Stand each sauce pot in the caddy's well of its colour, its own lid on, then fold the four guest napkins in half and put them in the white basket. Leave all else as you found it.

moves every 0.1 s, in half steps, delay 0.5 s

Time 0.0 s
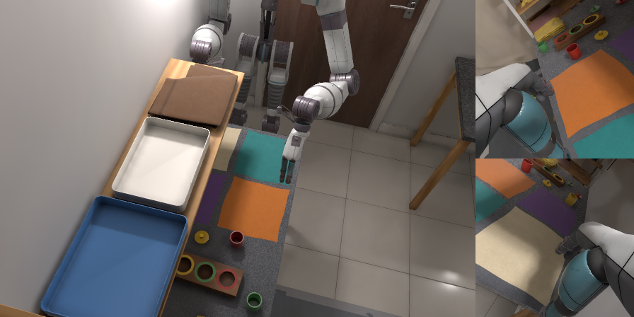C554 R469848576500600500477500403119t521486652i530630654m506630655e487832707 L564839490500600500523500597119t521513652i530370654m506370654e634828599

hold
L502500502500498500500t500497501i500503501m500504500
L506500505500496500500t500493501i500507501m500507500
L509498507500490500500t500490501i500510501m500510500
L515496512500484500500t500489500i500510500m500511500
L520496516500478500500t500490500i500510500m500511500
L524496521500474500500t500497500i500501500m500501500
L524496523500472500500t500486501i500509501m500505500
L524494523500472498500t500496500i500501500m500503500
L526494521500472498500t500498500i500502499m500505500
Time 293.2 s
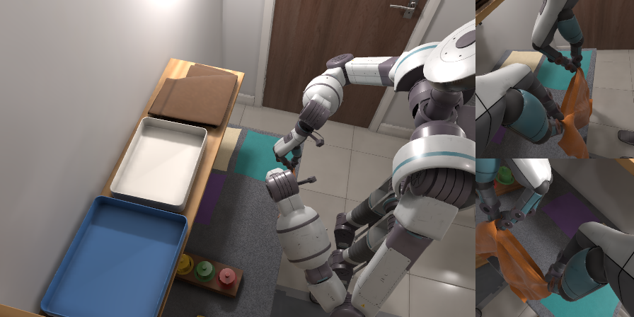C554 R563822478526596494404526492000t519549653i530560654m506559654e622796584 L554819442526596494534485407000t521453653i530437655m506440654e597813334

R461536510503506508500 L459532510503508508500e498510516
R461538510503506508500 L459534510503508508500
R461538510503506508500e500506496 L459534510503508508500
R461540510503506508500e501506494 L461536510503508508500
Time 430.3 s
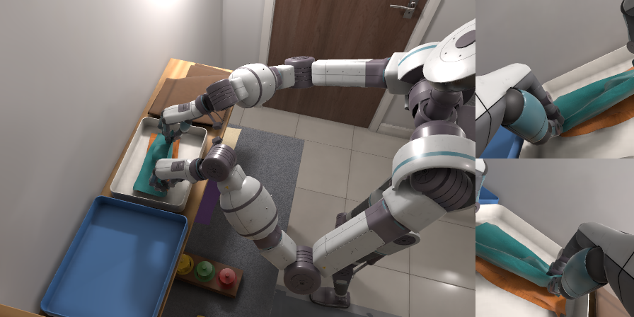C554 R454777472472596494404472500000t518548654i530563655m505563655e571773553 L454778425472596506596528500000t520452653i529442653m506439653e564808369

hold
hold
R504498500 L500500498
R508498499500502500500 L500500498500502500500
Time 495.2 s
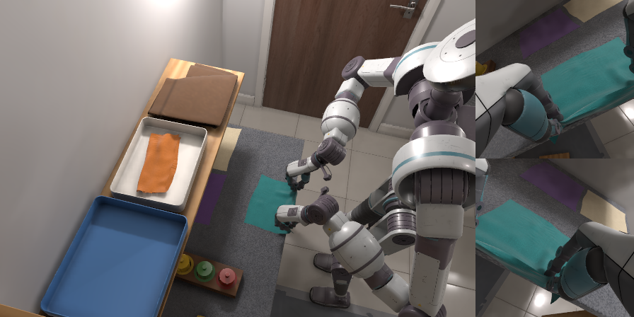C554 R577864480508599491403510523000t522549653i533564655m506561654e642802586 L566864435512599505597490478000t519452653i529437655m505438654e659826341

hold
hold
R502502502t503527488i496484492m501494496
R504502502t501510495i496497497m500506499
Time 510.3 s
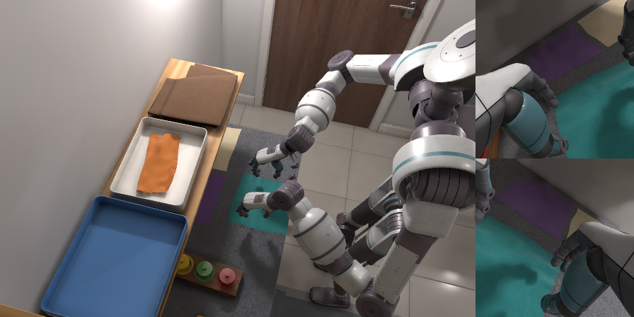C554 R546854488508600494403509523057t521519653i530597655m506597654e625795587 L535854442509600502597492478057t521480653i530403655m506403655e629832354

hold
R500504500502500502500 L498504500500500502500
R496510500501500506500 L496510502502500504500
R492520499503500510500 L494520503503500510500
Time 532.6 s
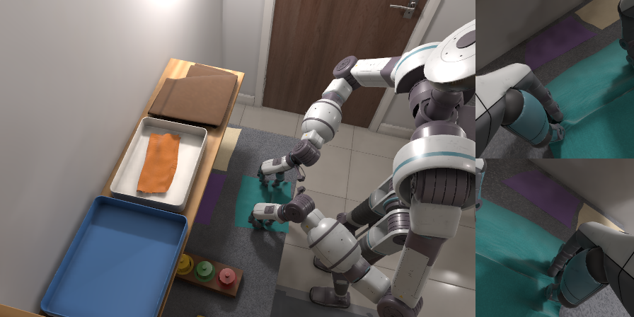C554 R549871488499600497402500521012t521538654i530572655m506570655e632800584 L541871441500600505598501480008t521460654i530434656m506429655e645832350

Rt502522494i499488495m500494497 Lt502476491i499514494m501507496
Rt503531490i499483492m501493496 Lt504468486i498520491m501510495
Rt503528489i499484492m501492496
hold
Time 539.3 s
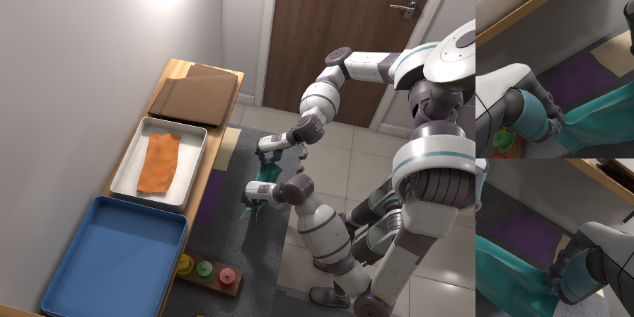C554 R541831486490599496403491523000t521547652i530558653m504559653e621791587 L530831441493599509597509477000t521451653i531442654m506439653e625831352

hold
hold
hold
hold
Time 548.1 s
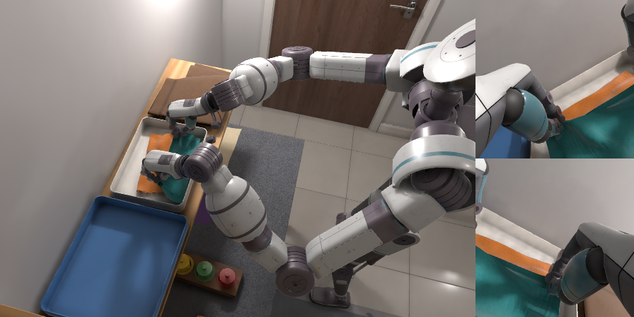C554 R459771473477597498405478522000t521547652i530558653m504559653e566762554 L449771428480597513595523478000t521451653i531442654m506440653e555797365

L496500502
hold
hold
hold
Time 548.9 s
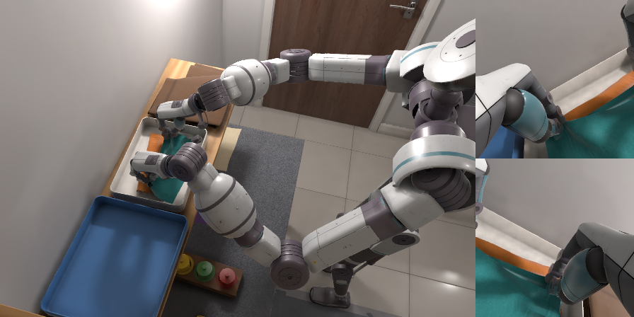C554 R451775475479598497404481522000t521547652i530558653m504559653e564762551 L441775430483598513595520478000t521451653i531442654m506440653e552795369

R493504487 L493506487
R494504485 L493504487
R493504487 L494504485
R495504487 L496504485
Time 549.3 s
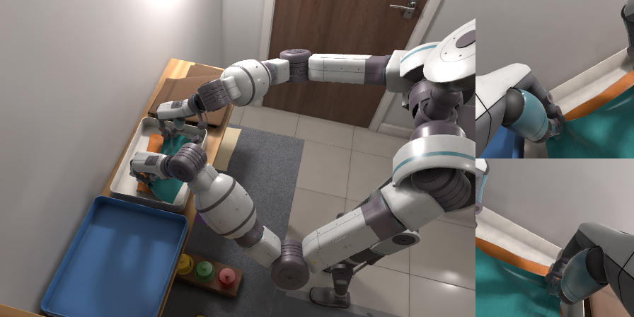C554 R451776475479598497404481522000t521547652i530558653m504559653e564762550 L440776430483598513595520478000t521451653i531442654m506440653e552795368

R495504487 L495504487
R495502487 L495502489
R497502492 L497502492
R498500496 L499502494
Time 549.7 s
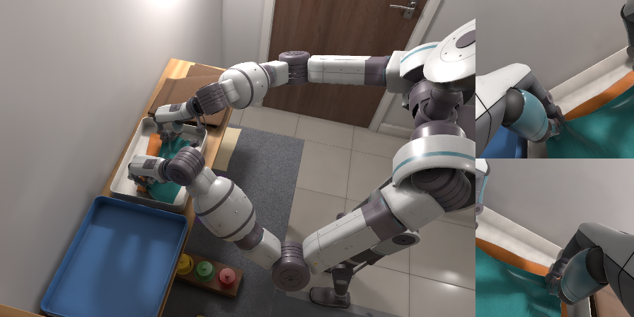C554 R449777472480598497404481522000t521547652i530558653m504559653e563762548 L439777427483598513596520478000t521451653i531442654m506440653e552795367

hold
R500500500
hold
hold
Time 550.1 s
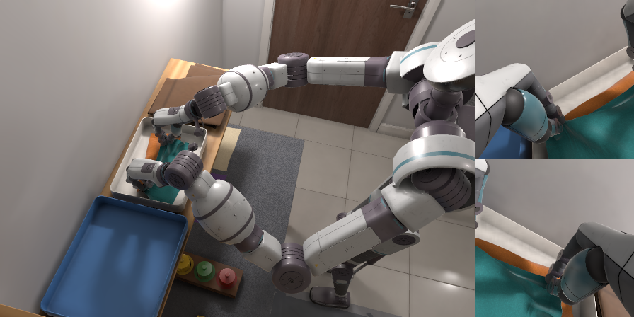C554 R448777469479598497404481522000t521547652i530558653m504559653e562762545 L438777425483598513595520478000t521451653i531442654m506440653e553795366

R500500502 L500500502
R500500504 L499500506498500498500
R501502510498500498500 L499500510
R500504516 L500502514500500498500
R500506520500500498500e502494514 L500504518500500498500
R498506520500500496500 L500504522498500498500
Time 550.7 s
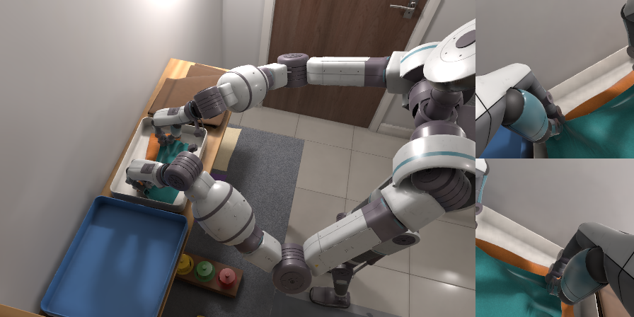C554 R448778469479598497404481522000t521547652i530558653m504559653e562762545 L438777424483598513595520478000t521451653i531442654m506440653e553795365

R498504518 L498504520498500498500
R498506514498500498500 L498508516
R499506510 L499508510500500498500
R497504506500500498500 L500504504
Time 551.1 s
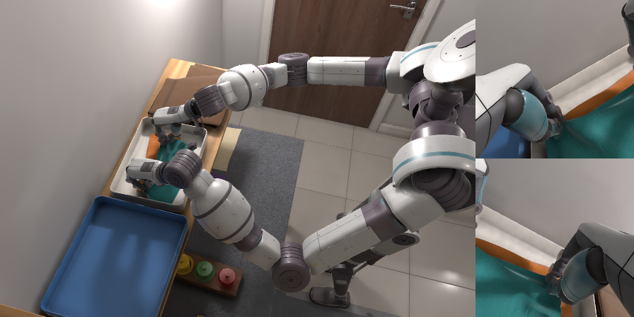C554 R448778471480598496404482523000t521547652i530558653m504559653e563763546 L438778426484598512596518478000t521451653i531442654m506440653e552794367

hold
R500500500 L500502500
hold
hold
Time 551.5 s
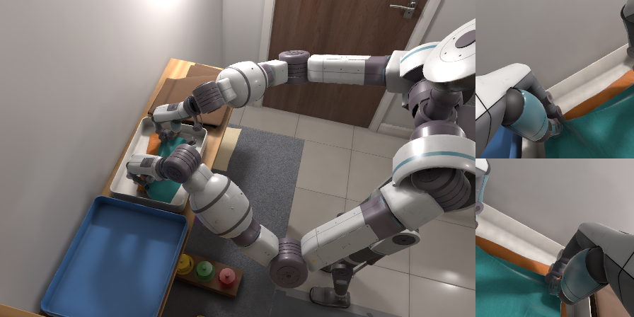C554 R448779474482598496404484523000t521547652i530558653m504559653e563762548 L438779430486598511596517478000t521451653i531442654m506440653e551794370

Rt504527489i499483492m502492496 Li497517492m500506497
Rt503518493i499492496m502499498 Lt503480492i498509496m500499499
Rt501500499i500509501m501512500 Lt502501498i499491501m500487501
Rt501487501i501522501m500517501 Lt501515501i501481501m500484501
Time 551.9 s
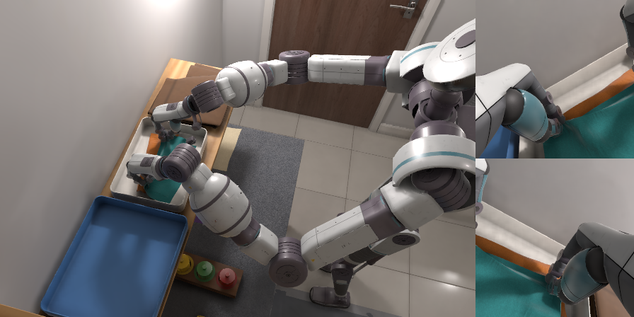C554 R448780475483599496404485522000t521547652i530558653m504559653e563762549 L438780431486598512596516478000t521451653i531442654m506440653e551794370

Rt501484502m501521501 Lt501518501i501481500m500485501
Rt500487501i500515500 Lt500513501i499484500m500488501
Rt500495500i500506500m501507500 Lt500505500i498493500
hold
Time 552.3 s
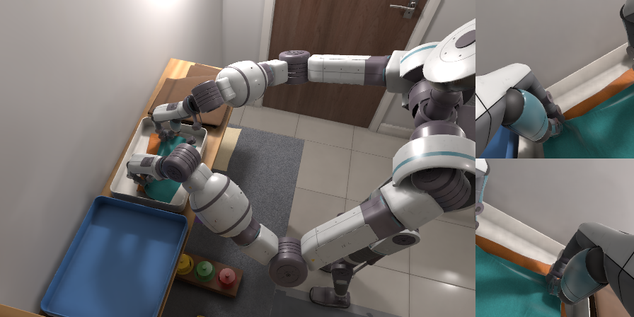C554 R448780475483599496404485523000t521548652i529560654m505560653e563762549 L438780431486598512596516478000t521450653i531439654m506438653e551794370

hold
hold
hold
hold
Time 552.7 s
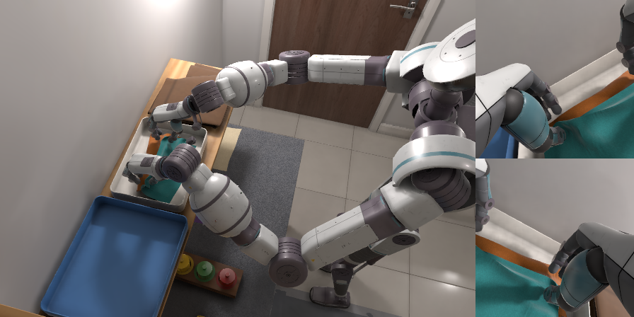C554 R448780475483599496404485523027t521534653i530581654m506582654e563762549 L438780431486598512596516478026t521466653i531419655m506420654e551794370

R500496500 L500496500
R500492500 L500490500
R500482500 L500482500
R502476500 L500476500
R502468498 L502468498
R506466499 L506466499
R512466497 L512468497
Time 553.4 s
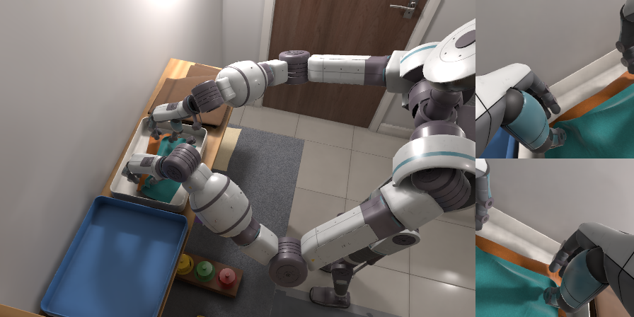C554 R448779475483599496404485523029t522533653i530582654m506582654e563762549 L438779431486598512596516478029t522466653i529418655m506417654e551794370

R519472496 L519470496
R521476496 L521474494
R519480496 L519480494
R515486496 L514488498
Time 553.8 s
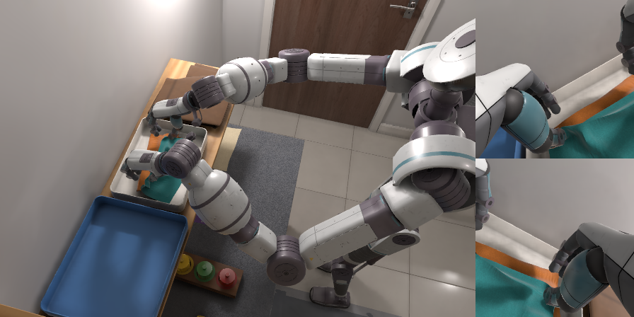C554 R448774475483598496404484523029t522533653i530582654m506582654e563760548 L438773430486598512596516478029t522466653i529418655m506417654e549792370

R508492497 L508492499
hold
L500498500
hold
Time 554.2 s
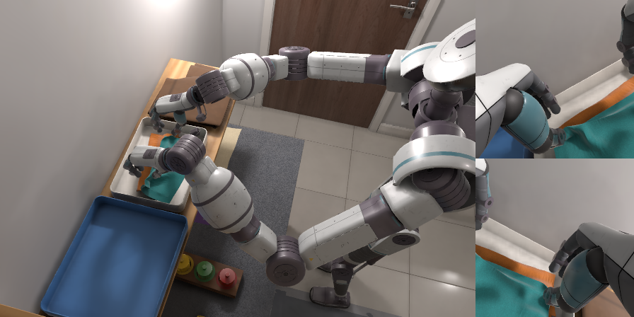C554 R452768474483598496404484523029t522533653i530582654m506582654e562758549 L442768429486598512596516478029t522466653i529418655m506417654e548790369

hold
R500502498 L500504498500500498500
R498508496498500496500 L498510498498500496500
R496518496497500492500e497496494 L494518495499500492500
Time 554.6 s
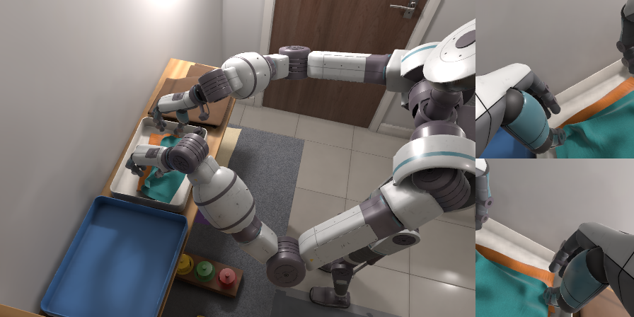C554 R454766474483598496404484523029t522533653i530582654m506582654e562758550 L443766429486598511596516478029t522466653i529418655m506417654e548790369

R493526493497500490500 L493526493497500490500
R492534495499500490500 L493534493497500488500
R492540495497500490500 L494540495497500490500
R494540497497500492500 L494540499499500492500
R496538500499500494500 L496538502499500494500
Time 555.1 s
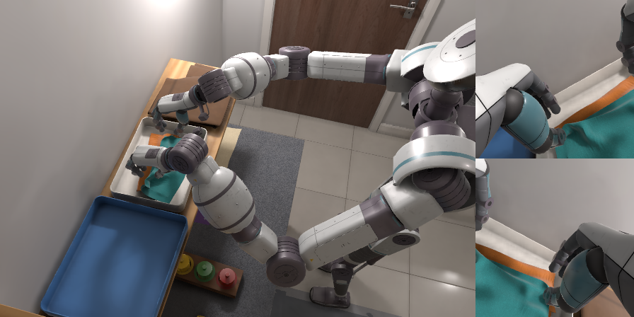C554 R454767474484599496404486523029t522533653i530582654m506582654e562758549 L443767429488599511596515478029t522466653i529418655m506417654e548790369

R498536500499500494500 L498534502498500496500
R498532502 L498530500498500496500
R500520502 L498522498
R500514500 L500514500
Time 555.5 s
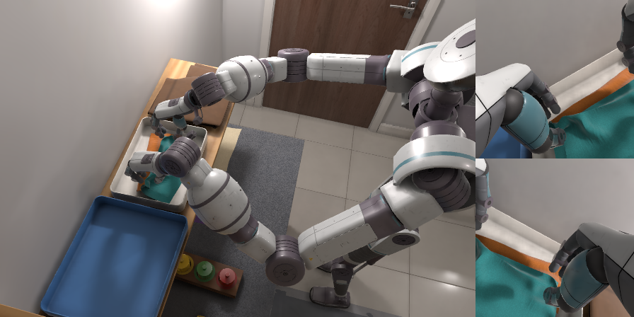C554 R453774472492599494403494523029t522533653i530582654m506582654e561759547 L442774428496599509597506477029t522466653i529418655m506417654e548789369

L500506500
Rt500502500i500499500
Rt500506499i500497499m500499500
Rt500507499i500496499
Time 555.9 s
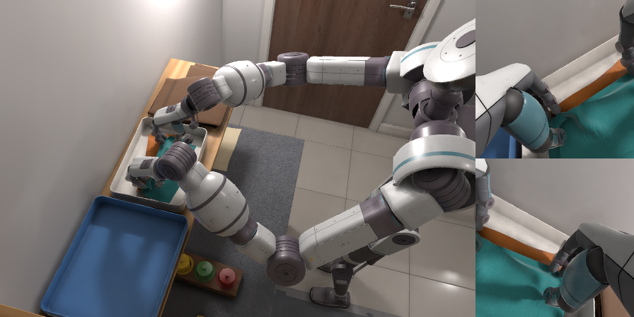C554 R452782472496600493403498523029t522533653i530582654m506582654e562762545 L442781428500600509597502477029t522466653i529418655m506417654e548791370

Rt500499500i500501500m500500501
Rt500496501
Ri500503501
hold
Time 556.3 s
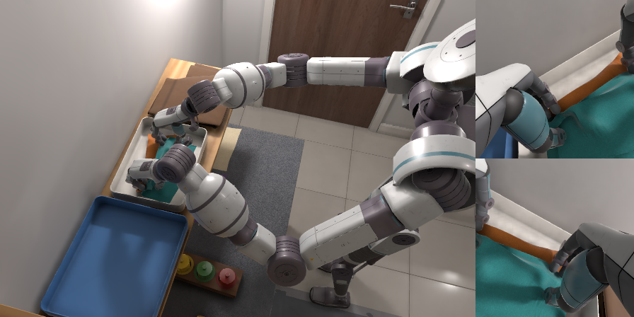C554 R452783472496600493403498523028t522533653i530582654m506582654e562762545 L442783428500600508597502477029t522466653i529418655m506417654e549791370

hold
R500496500 L500494500
R500488500 L500488500
R500474500 L500474500500500502500
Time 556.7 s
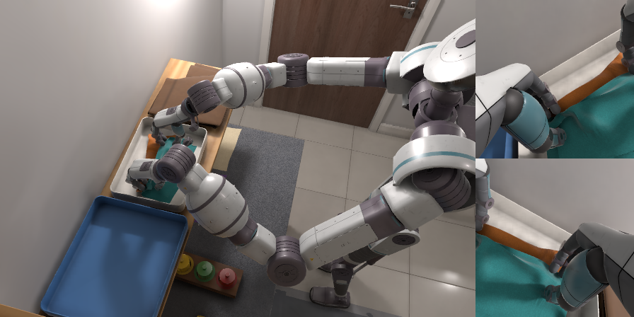C554 R452783472496600493403498523025t522536653i530581654m506582655e562762545 L442783428500600508597502477029t522466653i529418655m506417654e549792370

R502464500502500502500e493478505 L502464498
R506454499502500504500e493474507 L506454499502500504500
R510450499502500504500 L510450499502500504500
R520452498502500504500 L520452498501500506500
R528456499501500506500 L528458499501500506500
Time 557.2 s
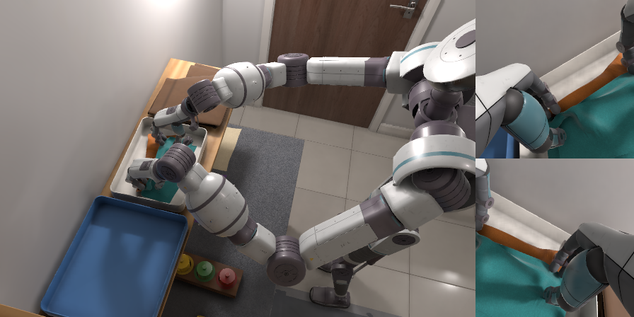C554 R452782472496600493403498523028t522534653i530582655m506582655e562762545 L442782428500600508597502477029t522466653i529418655m506417654e549791370

R532464497501500506500 L532468497501500506500
R530472497501500506500 L530472499502500504500
R522482498 L522482498502500502500
R512490499 L514488500502500502500
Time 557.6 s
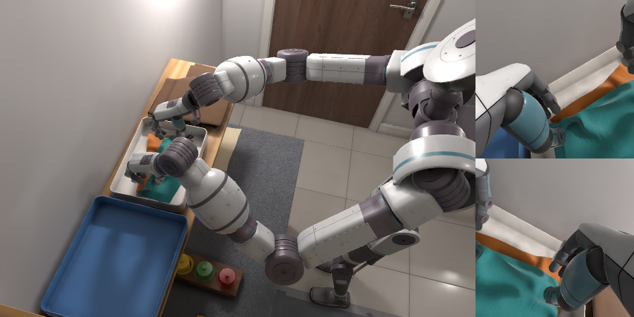C554 R453773472494600494403495523028t522534653i530582655m506582655e561757546 L443773427497600509597505477029t522466653i529418655m506417654e547788370

R504496498500500500500
hold
R500500500
hold
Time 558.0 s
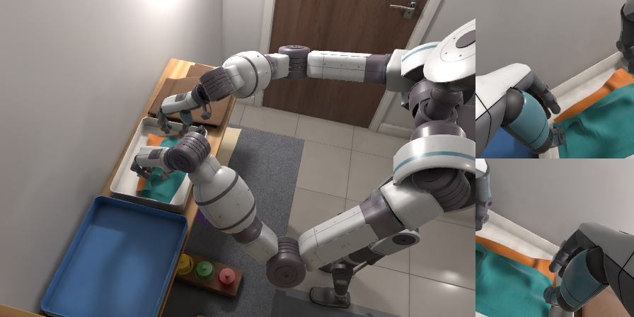C554 R459765472489599495403490523028t522534653i530582655m506582655e562757550 L449765427493599510597510477029t522466653i529418655m506417654e548789368

hold
hold
R510498499502500502500t500496500i500503500m500503499 L510498497500500502500t500504500i500496500m500497500
R525496497502500504500t500493500i500506500m500507499 L523496494499500506500t500507500i500493500m500493500
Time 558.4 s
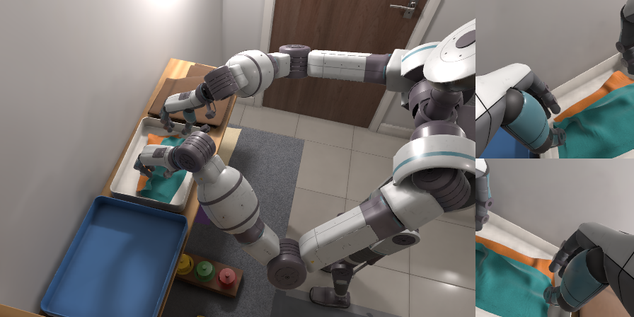C554 R461764472488599495403489523028t522534653i530582655m506582655e562757550 L451764427491599511597511477029t522466653i529418655m506417654e548789367

R547492493503500510500t500490500i500509500m500510500e514506524 L547492489501500510500t500510500i500490500m500491500
R570488489505500513500t500489500i500511500m500511500 L568490485503500512500t500511500i500489500m500489500
R587490491506500515500t500490500i500510500m500509500 L586490485502500514500t500510500i500491500m500491500
R598496490505500513500m500506500 L596494486500500514500
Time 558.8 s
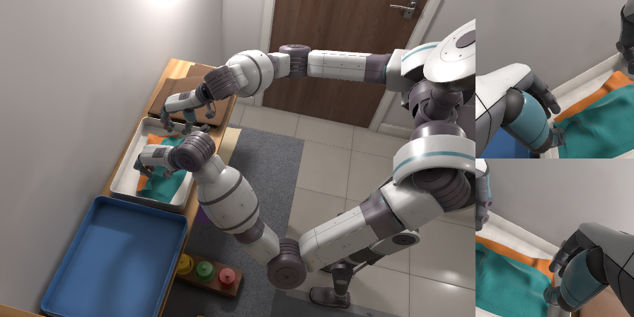C554 R461764472488599495403490523028t522534653i530582655m506582655e562756550 L451764427492599511597511477029t522466653i529418655m506417654e548789367

R601504497503500506500e525516531 L600502489499500508500
R599508501e523512529 L597508494
R594518504502500496500e525516527 L595518500
R592530508e529524525 L592528504
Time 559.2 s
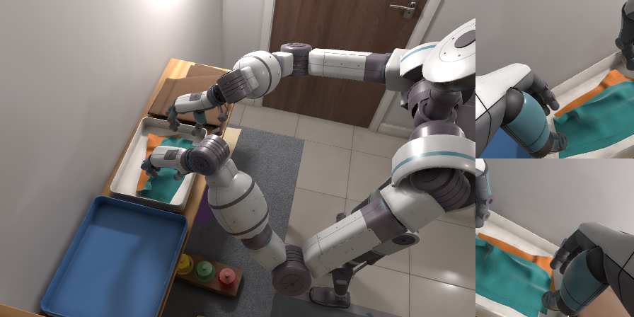C554 R470762471481598497404483523047t521524653i530592655m506592654e565758555 L459762425485598511596517478048t521476653i529407655m506408654e554794362

R589538512e533530528 L588538507498500496500
R587548517501500494500e539534530 L583548513
R576560520e543536531 L574560520498500496500
R566568521502502496500e547536531 L564568523496500496500
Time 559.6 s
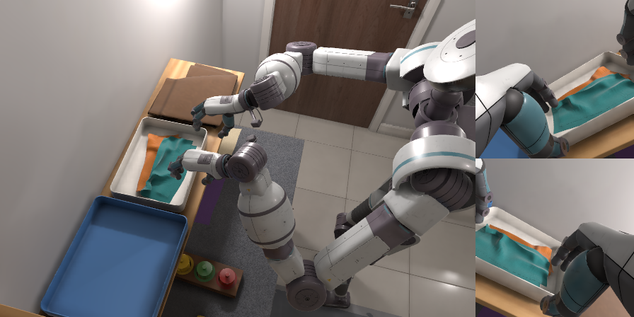C554 R491762470474597499406475522059t521518653i530598655m506598654e571762562 L480762423477597512594525478060t521482653i529402655m506402654e564802355

R556580522502502496500e551538530 L554578522
R548584521500502496500e553538528 L546582521
R540590520500502496500e556540526 L538588520498502498500
R532590518502502496500e554538524 L530592521
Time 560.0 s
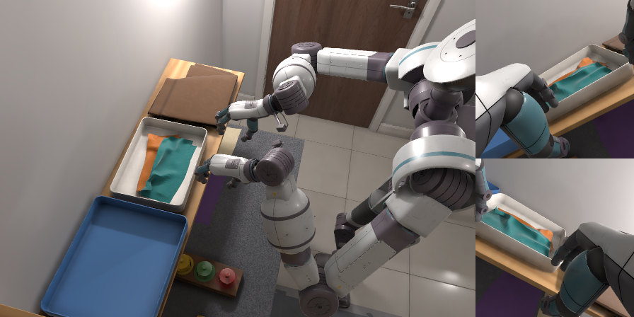C554 R510769472476597500405476522060t521518653i530598655m506598654e579769568 L499769424478597511595524478060t521482653i529402655m506402654e576810351

R522592518e554534520 L518594520498502500500
R512596517e554530520 L510596519
R502598518500502502500e550530518 L502598518500502502500
R494598517500502504500e547528513 L494598517
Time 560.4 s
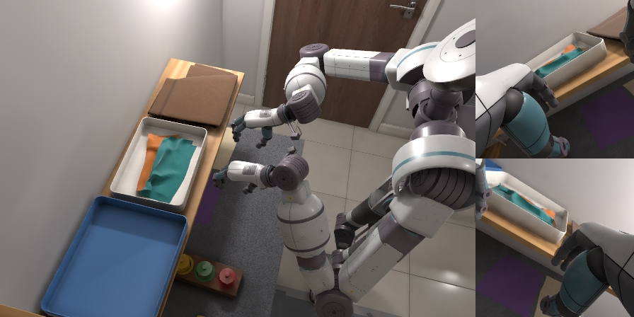C554 R522785477477597501405478523060t521518653i530598655m506598654e590777575 L511785429479597510595522478060t521482653i529402655m506402654e590818350

R490598515502502504500e543528509 L488598517502502504500
R486594517501502506500e540526504 L480594516503502506500
R478592516501502506500e532526501 L472592515503502508500
R466590514501500506500e523524496 L464588516503502508500
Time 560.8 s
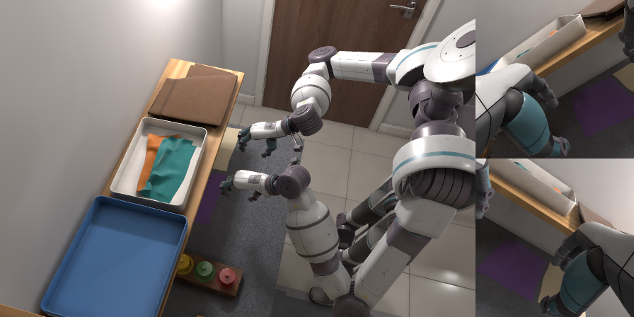C554 R528805481479598502405479523060t521518653i530598655m506598654e601784580 L516805434480598508595521476060t521482653i529402655m506402654e606824347

R448576517501500508500e509516491 L446578516
R436568519501502508500e499512488 L432568519501500506500
R423558520e488508485 L421558522501500506500
R417552519500500504500e482506482 L417552521501502506500
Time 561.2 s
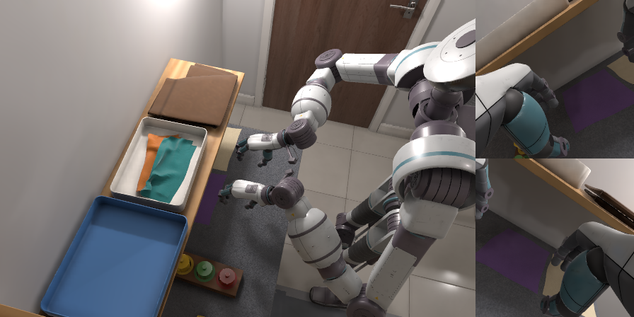C554 R526826484476597503406476525060t521518653i530598655m506598654e610790582 L513826437478597510594524475060t521482653i529402655m506402654e618827347

R413540521e474500481 L413540521
R413534521e470498479 L413534523502500500500
R417526521498502498500e468496478 L417528521500500498500
R428520518e468494480 L426520518500500498500
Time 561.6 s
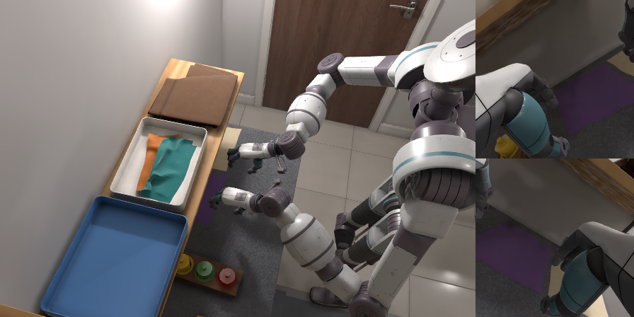C554 R516843488471596505408471525060t521518653i530598655m506598654e613794580 L502843441474596511592528474060t521482653i529402655m506402654e620830351

R446510512498500498500 L444510512500500498500
R469504507 L467504507500500498500
R486498502 L486496502
hold
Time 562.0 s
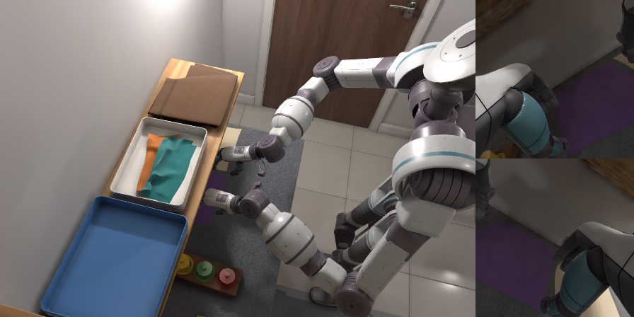C554 R498853492470595506408470525060t521518653i530598655m506598654e607795576 L485853445472595511592530474060t521482653i529402655m506402654e609830359

hold
hold
R494502501t500504500i500498500m500498500 L494504501t500496500i500502500m500502500
R490506501t500507500i500495500m500495500 L490508503t500493500i500505500m500505500
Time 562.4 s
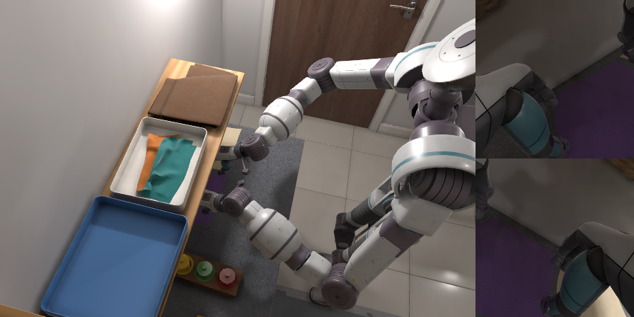C554 R486857495473596505407473526060t521518653i530598655m506598654e602794572 L473857448474596511592528474060t521482653i529402655m506402654e600828364

R480512502498500498500i500495500 L481512504500500498500i500505500
R471518505498500496500i500495500m500495500 L473518507498500496500i500505500m500505500
R463524506497500494500t500505500m500499500 L465524508499500494500t500495499i500504499m500502499
R459530506497500492500t500499500i500499500m500499500 L461530510497500490500t500501500i500501500m500501500
